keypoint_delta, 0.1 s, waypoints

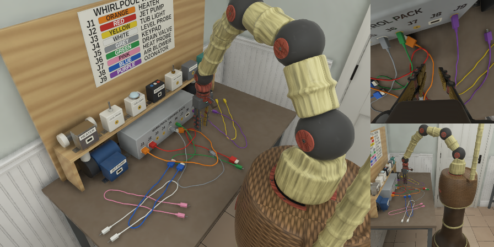R 78 866 1036, 0 100 0, 78 0 63, 37. Base. Camera 1777, 0 64 77, 100 1 0

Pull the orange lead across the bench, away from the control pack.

R503515502502501502502500502 B500500500
